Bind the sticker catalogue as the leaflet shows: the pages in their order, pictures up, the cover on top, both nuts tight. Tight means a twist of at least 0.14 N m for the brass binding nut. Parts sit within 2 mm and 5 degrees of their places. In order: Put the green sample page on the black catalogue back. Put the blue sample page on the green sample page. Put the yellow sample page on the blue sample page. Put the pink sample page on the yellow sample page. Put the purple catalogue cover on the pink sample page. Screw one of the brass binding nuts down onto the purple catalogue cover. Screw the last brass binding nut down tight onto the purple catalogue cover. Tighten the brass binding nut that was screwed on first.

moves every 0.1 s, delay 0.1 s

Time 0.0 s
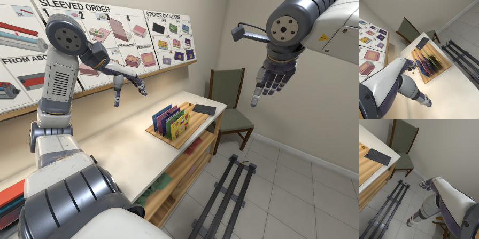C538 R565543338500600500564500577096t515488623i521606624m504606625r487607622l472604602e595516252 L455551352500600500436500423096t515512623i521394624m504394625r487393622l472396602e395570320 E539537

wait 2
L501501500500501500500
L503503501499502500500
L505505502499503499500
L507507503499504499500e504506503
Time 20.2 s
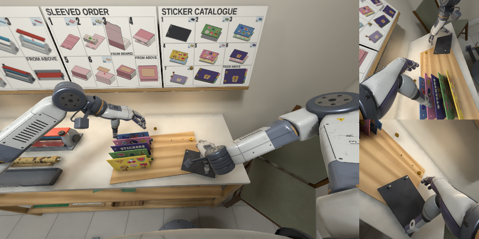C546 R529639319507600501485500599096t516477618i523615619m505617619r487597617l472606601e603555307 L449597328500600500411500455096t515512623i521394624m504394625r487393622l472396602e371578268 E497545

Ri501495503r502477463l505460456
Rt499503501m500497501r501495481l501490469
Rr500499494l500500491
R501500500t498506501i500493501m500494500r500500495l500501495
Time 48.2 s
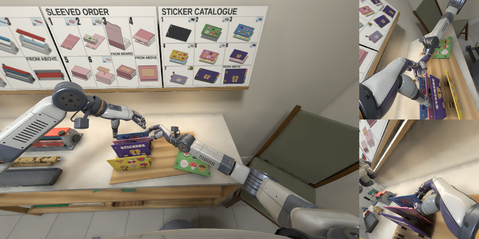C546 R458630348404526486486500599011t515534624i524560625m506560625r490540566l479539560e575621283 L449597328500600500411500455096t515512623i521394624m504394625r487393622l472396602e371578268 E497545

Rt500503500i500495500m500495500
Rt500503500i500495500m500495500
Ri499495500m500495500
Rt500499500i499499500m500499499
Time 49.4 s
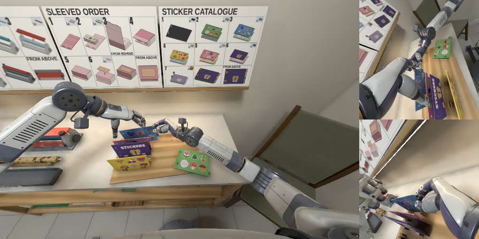C546 R469619349404526486487503599000t515539624i524552625m506552625r490540561l479540555e584618284 L449597328500600500411500455096t515512623i521394624m504394625r487393622l472396602e371578268 E497545

R552496507495501501500e549468500
R553497507494501500500r500501498l500500498e547465498
R553498505491502500500e543466494
R551499501488503500500e538470488
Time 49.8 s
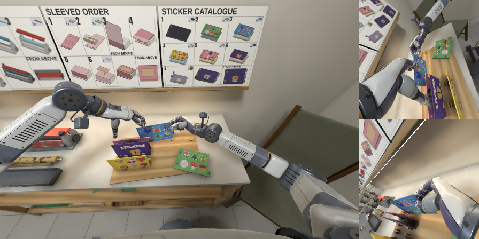C546 R490617352404525486489511599000t515539623i524552625m506552625r490540558l479540553e604605283 L449597328500600500411500455096t515512623i521394624m504394625r487393622l472396602e371577268 E497545

R542502494483504500500r499501499l500501499e530477485
R531504488479505500500
R523506484476506500500
R520506483475506499500r500501499l500501499
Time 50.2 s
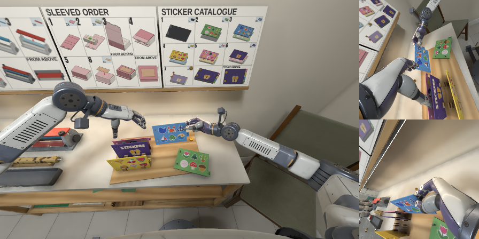C546 R508618350403521487495534594000t515539623i524552625m506552625r490541557l479541552e617595277 L449597329500600500411500455096t515512623i521394624m504394625r487393622l472396602e370578268 E497545

R519507483475506499500
R520507483475507500500
R519507482476506500500
R519506482476506499500
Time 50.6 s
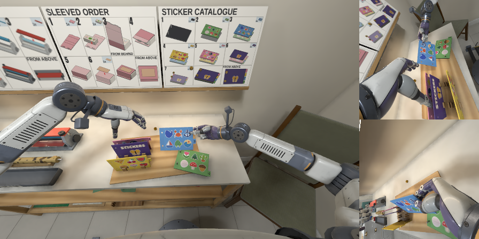C546 R517620343402517490504565576000t515539624i524552625m506552625r490542556l478541551e624590272 L449597328500600500411500455096t515512623i521394624m504394625r487393622l472396602e371578268 E497545

R519508483476506499500
R519509483475506500500
R519512482475506500500
R519513482476506500500
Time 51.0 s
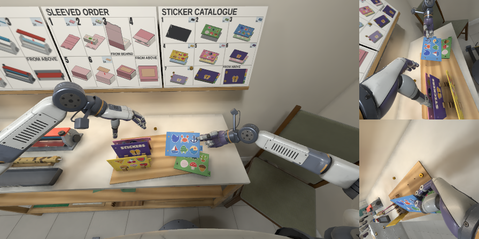C546 R525623336401515494510587548000t515539624i524552625m506552625r490542556l478541551e628585268 L449597328500600500411500455096t515512623i521394624m504394625r487393622l472396602e371578268 E497545

R519514483476506500500
R519514483476506499500
R516513485478505499500
R514512487482504500500
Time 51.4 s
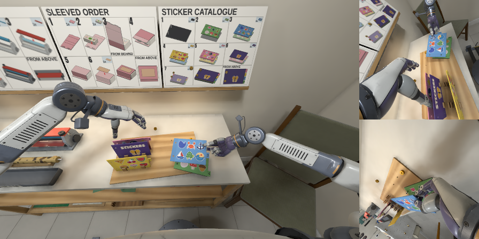C546 R533629328401513498513598513000t515539624i524552625m506552625r490542556l478541551e631582264 L449597328500600500411500455096t515512623i521394624m504394625r487393622l472396602e371578268 E497545

R509512492488503500500
R504512496494501500500
R501508499
hold
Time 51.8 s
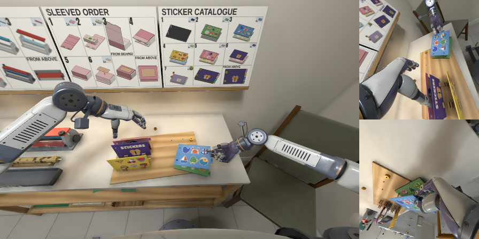C546 R537634324401513500513599494000t515539624i524552625m506552625r490542556l478541551e632582263 L449597328500600500411500455096t515512623i521394624m504394625r487393622l472396602e371578268 E497545

R500500500500500500500
hold
hold
R500505499501501502500
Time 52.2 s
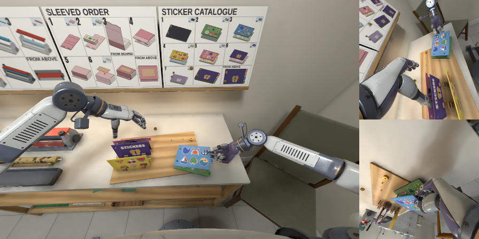C546 R537635324401513500513599493000t515539624i524552625m506552625r490542556l478541551e631582263 L449597328500600500411500455096t515512623i521394624m504394625r487393622l472396602e371578268 E497545

R501510497502503503500
R501510497
R501507499501501501500
R500506500
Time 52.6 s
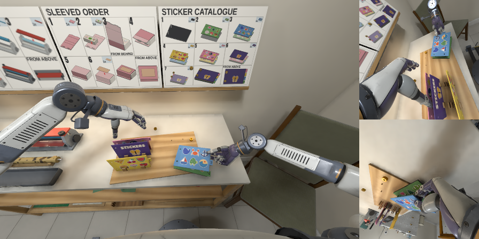C546 R537638324401511503511599495000t515539624i524552625m506552625r490542556l478541551e632583261 L449597328500600500411500455096t515512623i521394624m504394625r487393622l472396602e371578268 E497545

R500506500
R499505500
hold
R499501498
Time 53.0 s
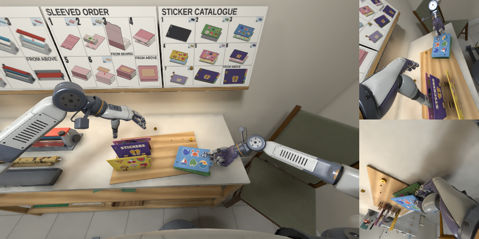C546 R537640324401510503510599495000t515539624i524552625m506552625r490542556l478541551e631584261 L449597328500600500411500455096t515512623i521394624m504394625r487393622l472396602e371578268 E497545

R501501498
R502501499
R502501501
R501502502
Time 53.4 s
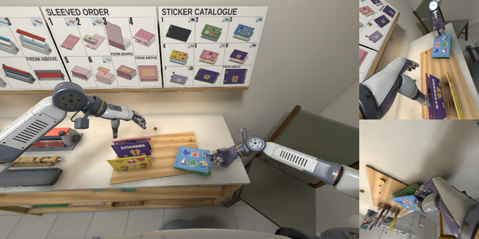C546 R538641323401510503510599495000t515539624i524552625m506552625r490542556l478541551e631584261 L449597328500600500411500455096t515512623i521394624m504394625r487393622l472396602e371578268 E497545

R500503502t503519492m499492496r500501499
R499505501
R499506499
R499504499
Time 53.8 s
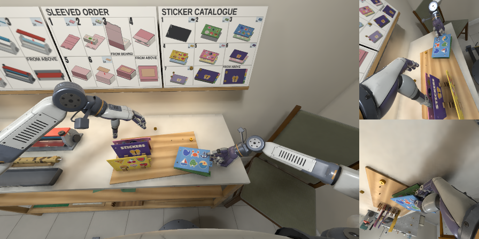C546 R538642324401510503510599495000t515539624i524552625m506552625r490543556l478542551e631585261 L449597328500600500411500455096t515512623i521394624m504394625r487393622l472396602e371578268 E497545

hold
hold
R499499500500500495500t502515494i498493497m499494497e501494506
R498499500500499490500t501505498i499498499m500498499
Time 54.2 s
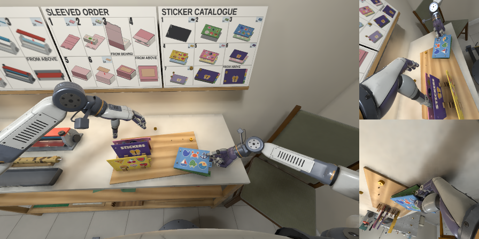C546 R537643324401510503510599495000t515539623i524552625m506552625r490543555l478542551e631585261 L449597328500600500411500455096t515512623i521394624m504394625r487393622l472396602e371578268 E497545

R498499500500499486500t500499500i500501500m500501500
R498500500499499485500t500497500i500503500m500503500
R500501500499499484500t500495500i500505500m500505500
R504503499499499483500i500504500
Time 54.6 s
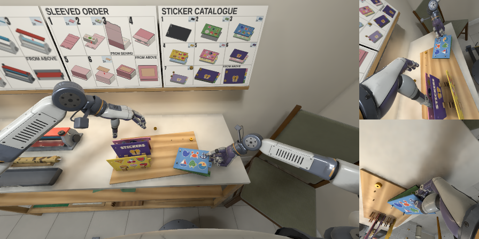C546 R537643323404528502528596495001t515537624i524554625m506554625r490543555l478542551e630582265 L449597328500600500411500455096t515512623i521394624m504394625r487393622l472396602e371577268 E497545

R508502499500500483500t500499500
R513501499500500484500
R520503498500499485500
R525504497499499487500
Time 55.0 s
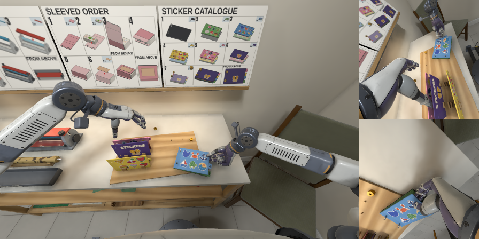C546 R541645323413550501550587494008t515534624i524558625m506558625r490543555l478542551e629581269 L449597328500600500411500455096t515512623i521394624m504394625r487393622l472396602e371577268 E497545

R523501497t500499500i500502500m500502500r500499502l500499501
R517497498500500498500m500503500r500498506l501498505
R509497499t500498501i500502500r500499505l500499504
Rr500499507l500499503
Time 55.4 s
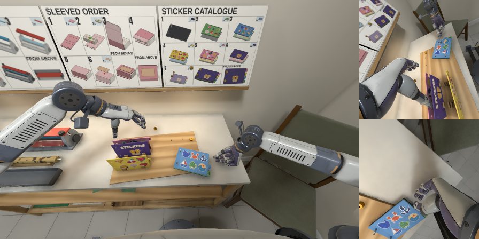C546 R550646322420560500560580494010t515534624i524559625m506559625r490542558l478540552e631578267 L449597328500600500411500455096t515512623i521394624m504394625r487393622l472396602e371577268 E497545

Ri500501500l500500502
Rr500499504
hold
R500499500503498500500r500500502l500500502
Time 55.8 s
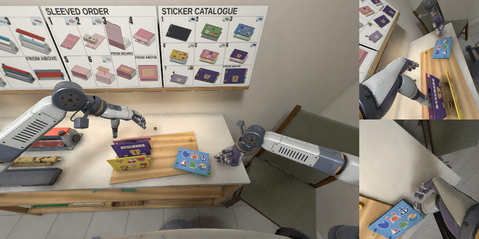C546 R551645322420560500560580494013t515533625i524560625m506561625r490540564l478540556e632577266 L449597328500600500411500455096t515512623i521394624m504394625r487393622l472396602e371577268 E497545

R499497499507496501500
R498495499513493503500
R497494499518490505500l501500501
R497493499522488506500l501500501
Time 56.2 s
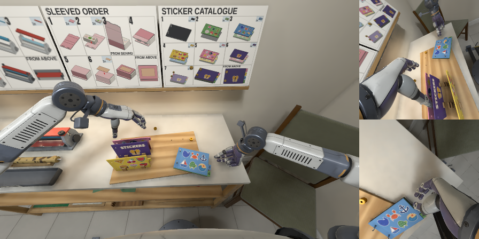C546 R550644322419558501558581506013t515533625i524561625m506561625r490540566l478540558e633576264 L449597328500600500411500455096t515512623i521394624m504394625r487393622l472396602e371577268 E497545

R496492499524487506500
R496491499526487507500l500499501
R496492499526486507500
R496492499526486507500
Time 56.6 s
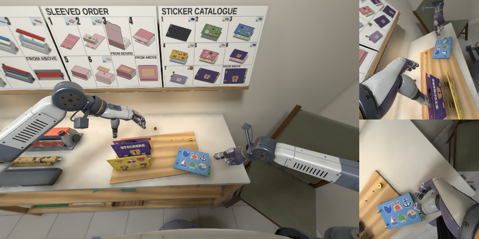C546 R548641322413550504547577543013t515533625i524561625m506561625r490540566l479539559e637572256 L449597328500600500411500455096t515512623i521394624m504394625r487393622l472396602e371577268 E497545

R497492500526486507500
R497492500526487507500
R496492500526487507500
R495491500526486507500
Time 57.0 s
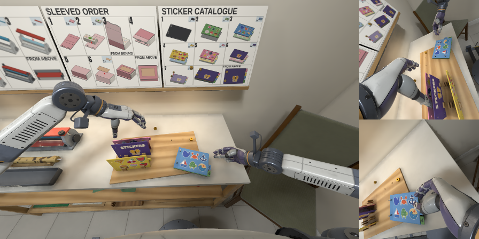C546 R547637322409541503530560574013t515533625i524561625m506561625r490540566l479539559e638569250 L449597328500600500411500455096t515512623i521394624m504394625r487393622l472396602e371577268 E497545

R494491500527486507500
R485490500525487507500
R470490498521489506500
R457490497516492504500e488539502
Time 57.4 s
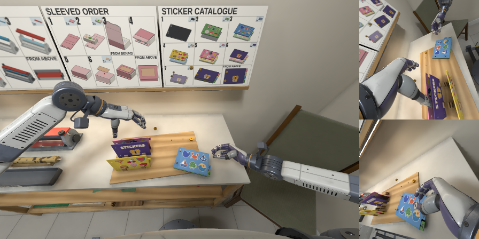C546 R543633321405531497505525597013t515533625i524561625m506561625r490540566l479539559e638571250 L449597328500600500411500455096t515512623i521394624m504394625r487393622l472396602e371577268 E497545

R450492496510495503500e484547498
R448493495505497502500
R448493495504498501500
R448493495504498501500
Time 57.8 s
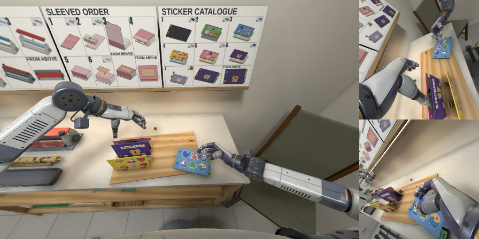C546 R523629319404527493495508600013t515533625i524561625m506561625r490540566l479539559e631590250 L449597328500600500411500455096t515512623i521394624m504394625r487393622l472396602e371578268 E497545

R448493496504499501500
R448493496503499501500
R448494495503498500500e457541504
R447495495503498500500e455537506
